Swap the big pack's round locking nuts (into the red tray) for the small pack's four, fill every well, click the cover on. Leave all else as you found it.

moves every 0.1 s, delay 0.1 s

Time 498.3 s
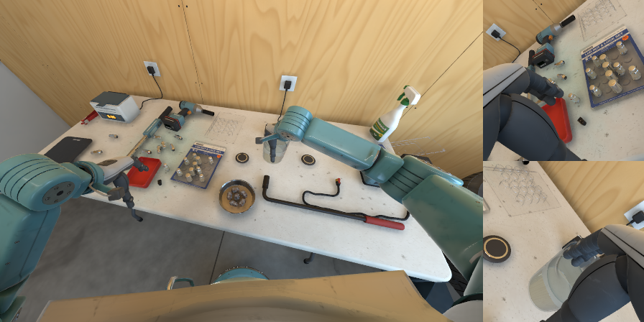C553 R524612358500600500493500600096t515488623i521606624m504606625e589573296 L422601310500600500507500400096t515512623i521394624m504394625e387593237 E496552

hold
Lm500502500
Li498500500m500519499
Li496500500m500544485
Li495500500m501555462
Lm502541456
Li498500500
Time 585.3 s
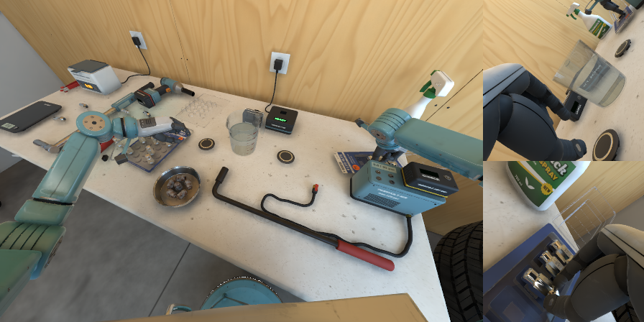C553 R623616343506600495599495514002t516533623i516556624m507544568e619554274 L445597355539584538417550475017t515476624i515431626m506457574e394584266 E496552

R501487500
R500488500t500502500i500498500m500500499
R500492500t500502500m500500498
R500497500499500500500t499499502i499502502m499500507
Rt499499502i499501502
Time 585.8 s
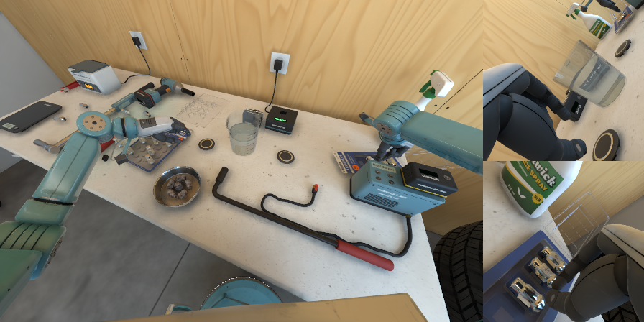C553 R624611343506600495599495514000t516537623i517553624m507544567e620552273 L445597355539584538417550475017t515476624i515431626m506457574e394584266 E496552

Rt499501501i500500501
Rt500504500i501496500m500500502
Rt500505500i501496500
Rt500504500i500497500
R500497499501500500500t500496500i499506500 Lt500498500i500502500
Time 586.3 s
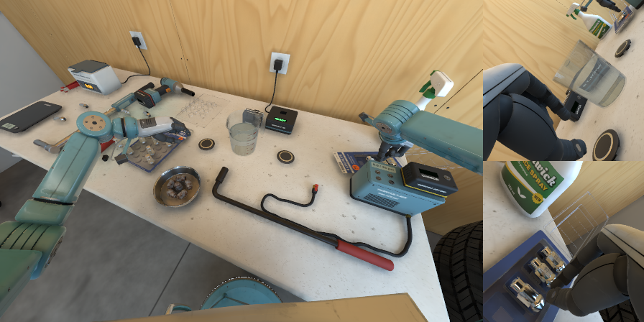C553 R624611343506600495599495514000t515539624i517552626m506543574e620552274 L445597355539584538417550475017t515476624i515431626m506457574e394584266 E496552

R498489496504500500500t500490500i498514501 L500498501498498498500t501494499i501507499m500500499
R497478491507499500500t500486500i499516500 L500496503495496495500t500499500i500502500m500499500
R496465486512498500500i499514499 L500494504492493492500m500500501
R495459484514498500500 L500492505490491490500t500501500
R495465486512499500500 L500491506489490489500
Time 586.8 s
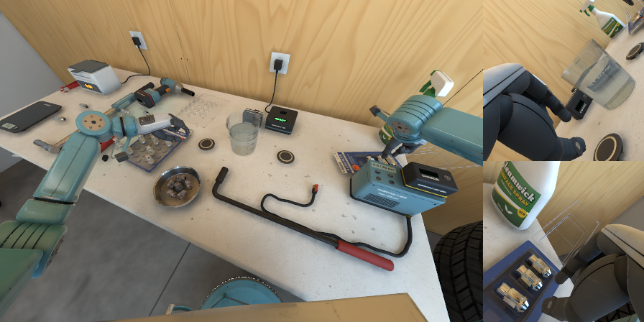C553 R622599339506599509599493516014t515526624i515567626m506543574e624548267 L445595356543584533424554464014t515474624i515433626m507457574e395584266 E496552

R496477491507499500500 L500491507489490488500
R498490496503500501500 L500491507489490488500
R500497499501500501500 L501491506489490488500
L501491506489489488500
L500491506488489488500
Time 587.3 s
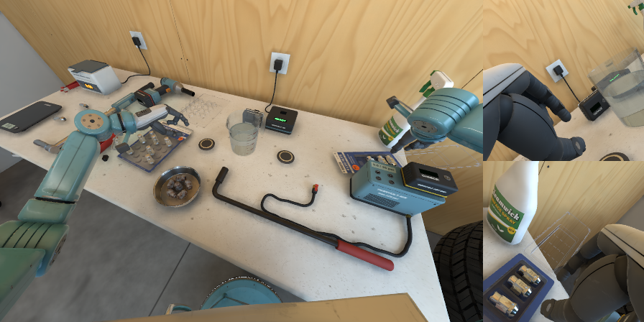C553 R621591336505598519598492516016t515525624i515569626m506543574e628543259 L446589360557578525449558437013t515473624i515433626m507457575e395585266 E496552

L500491506488490488500
L500492506489490488500
L501492506489490488500
L501491505488489488500
L501491505488489488500
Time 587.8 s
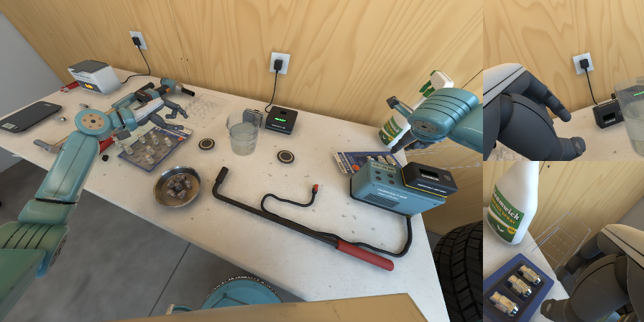C553 R621591336505598519598492516016t515525624i515569626m506543574e628543259 L447584363570569521475550417013t515473624i515433626m507457575e395585266 E496552

L500492505489490488500
L500492506489490488500
L500492506488489488500
L501492505488489488500
L501491505489490488500
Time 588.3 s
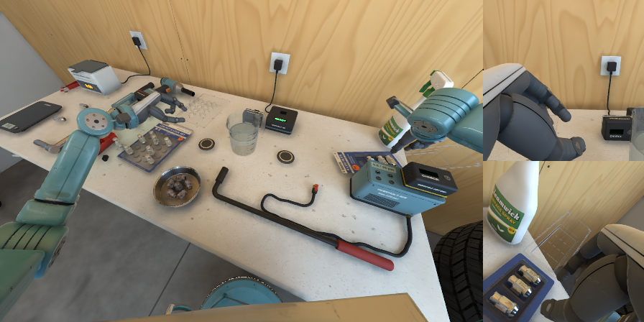C553 R621591336505598519598492516016t515525624i515569626m506543574e628543259 L447579366579557522502533406013t515473624i515433626m507457575e395585266 E496552

L501491505489490488500
L500491505488489488500
L501492505488490488500
L501492505490491489500
L501494504493493492500
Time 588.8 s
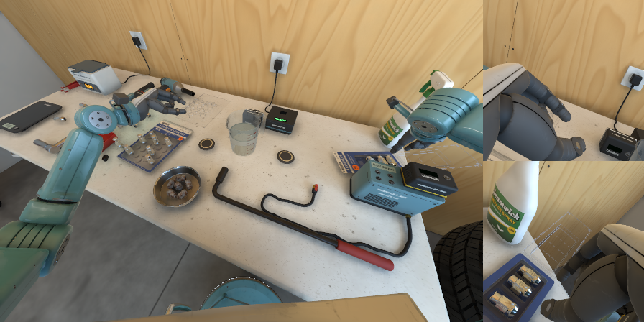C553 R621591336505598519598492516016t515525624i515569626m506543574e628543259 L448574368586544526523512403013t515473624i515433626m507457575e396585267 E496552

L500497502496496495500
L500499501498498498500
L500500500
hold
hold
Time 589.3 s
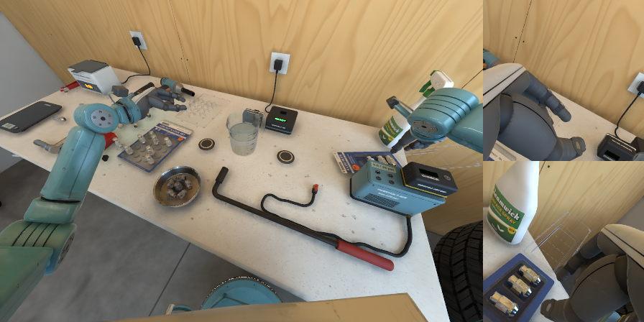C553 R621591336505598519598492516016t515525624i515569626m506543574e628543259 L448573369587541529529505405013t515473624i515433626m507457575e398586268 E496552

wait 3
L501499499
hold
L500500500
hold
hold
Le489492499
Le479482499
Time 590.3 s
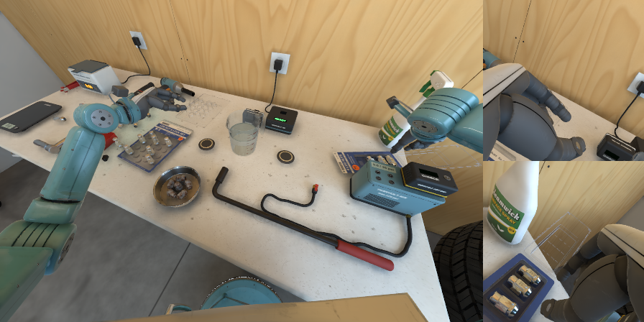C553 R621591336505598519598492516016t515525624i515569626m506543574e628543259 L448573369587541529529505404013t515473624i515433626m507457575e396585267 E496552

L500500500e475477499
Le477476499
Le480475500
Le482474501
Le484475501
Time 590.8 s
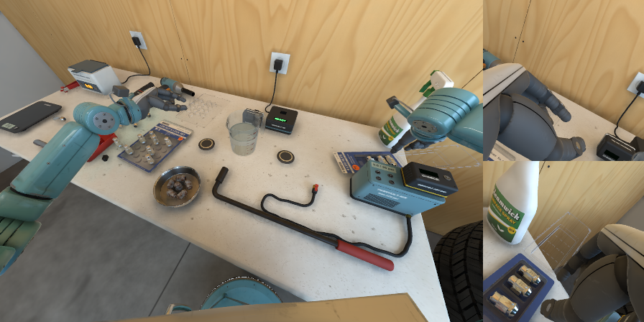C553 R621591336505598519598492516016t515525624i515569626m506543574e628543259 L449573369587541529529505405013t515473624i515433626m507457575e386574267 E496552

Le486475502
Le489475502
Le491476502
Le492477503
hold
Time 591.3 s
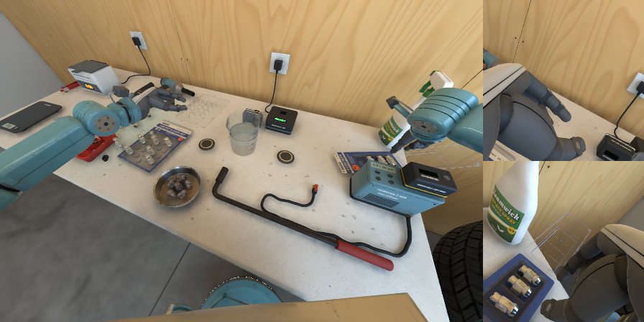C553 R621591336505598519598492516016t515525624i515569626m506543574e628543259 L448573369587541529529505405013t515473624i515433626m507457575e380561268 E496552

hold
L500500499
hold
hold
hold
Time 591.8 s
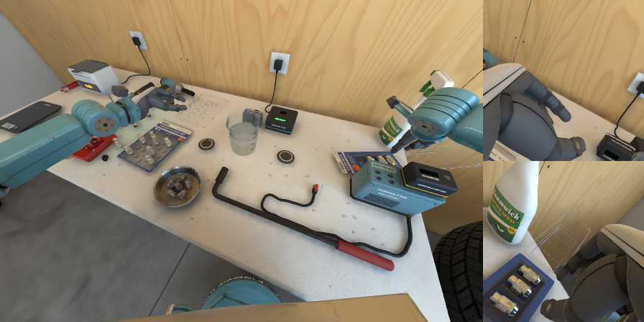C553 R621591336505598519598492516016t515525624i515569626m506543574e628543259 L448573369587541529529505405013t515473624i515433626m507457575e378558268 E496552

R498500501
R496500502 B500499498
R495500504500499500500 B499499496
R494500506 B499498494
R491499507500499500500 B499497493
R489500508500498500500 B499497492
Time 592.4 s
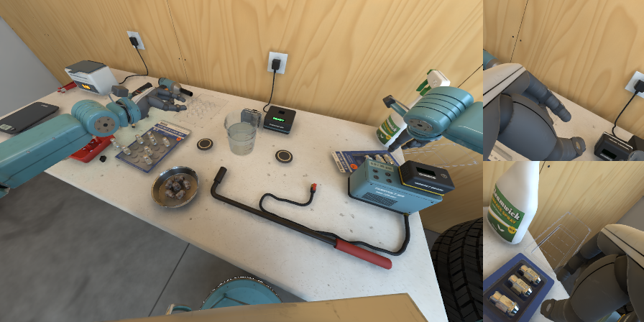C553 R618591338505598519598492517016t515525624i515569626m506543574e627545262 L448573369587541529529505405013t515473624i515433626m507457575e379558269 E496552

R487501509500498500500 B499497491
R484500510500498500500 B499496489
R483500512500497500500 B498496488
R482501513500497500500 B498495486
R479500514500497500500e490501518 B498495485
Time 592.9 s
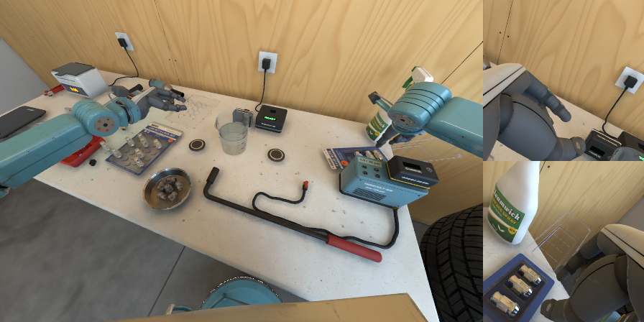C553 R611591343504598519597492521016t515525624i515569626m506543574e624547267 L448573369587541529529505405013t515473624i515433626m507457575e378558268 E496552

R477500515500497500500e489502518 B497494484
R475500515500496500500 B497494483
R474501515500496500500 B497494482
R472500517500496500500 B498493481
R471500517500496500500 B497493480
